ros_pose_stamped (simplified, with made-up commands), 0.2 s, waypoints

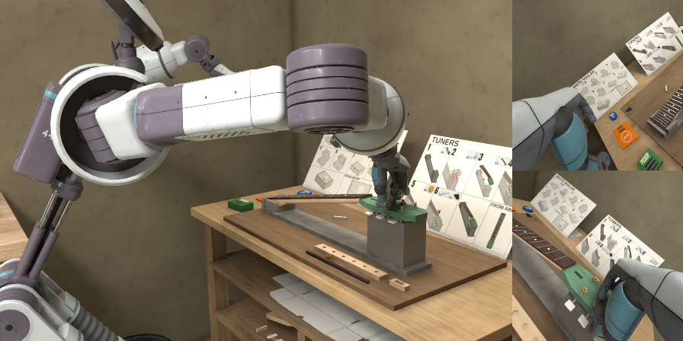R 720 -210 170, 6 1 -100, 88 47 6, 3, tips 24 41 133, 27 76 136, 9 54 89. L 562 517 353, 1 0 -100, -100 0 -1, 42, tips 22 -16 147, 21 -101 148, 9 -55 93. Base. Camera -19 -1274 566, 33 92 -23, 94 -35 -4
right_pose: {position: {x: 0.7200, y: -0.2096, z: 0.1698}, orientation: {x: 0.515, y: 0.857, z: 0.021, w: 0.022}}
right_gripper: {position: 0.0033}
right_thumb: {thumb_x: 0.0244, thumb_y: 0.0411, thumb_z: 0.1332}
right_index: {index_x: 0.0268, index_y: 0.0759, index_z: 0.1357}
right_middle: {middle_x: 0.0089, middle_y: 0.0537, middle_z: 0.0892}
left_pose: {position: {x: 0.5617, y: 0.5173, z: 0.3531}, orientation: {x: -0.708, y: 0.707, z: -0.004, w: 0.001}}
left_gripper: {position: 0.0416}
left_thumb: {thumb_x: 0.0218, thumb_y: -0.0156, thumb_z: 0.1468}
left_index: {index_x: 0.0215, index_y: -0.1006, index_z: 0.1484}
left_middle: {middle_x: 0.0089, middle_y: -0.0546, middle_z: 0.0928}
base: {forward: 0.0000, left: 0.0000, turn_left: 0.000}

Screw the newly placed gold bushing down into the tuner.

right_pose: {position: {x: 0.7215, y: -0.2093, z: 0.1696}, orientation: {x: 0.415, y: 0.909, z: 0.028, w: 0.013}}
right_gripper: {position: 0.0035}
right_thumb: {thumb_x: 0.0246, thumb_y: 0.0414, thumb_z: 0.1331}
right_index: {index_x: 0.0268, index_y: 0.0760, index_z: 0.1356}
right_middle: {middle_x: 0.0089, middle_y: 0.0540, middle_z: 0.0922}
left_pose: {position: {x: 0.5616, y: 0.5171, z: 0.3515}, orientation: {x: -0.708, y: 0.707, z: -0.003, w: 0.001}}
left_thumb: {thumb_x: 0.0209, thumb_y: -0.0164, thumb_z: 0.1466}
left_index: {index_x: 0.0214, index_y: -0.1005, index_z: 0.1484}
left_middle: {middle_x: 0.0089, middle_y: -0.0546, middle_z: 0.0923}
base: {forward: 0.0000, left: -0.0001, turn_left: 0.000}
